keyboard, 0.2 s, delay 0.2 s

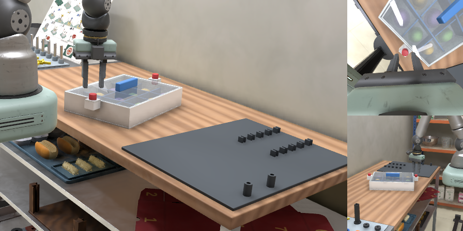R -193 386 1413, 0 100 0, 93 0 36, 34. Base. Camera 499, 3 31 95, 100 -8 0

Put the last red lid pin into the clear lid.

> a5 r26 s7
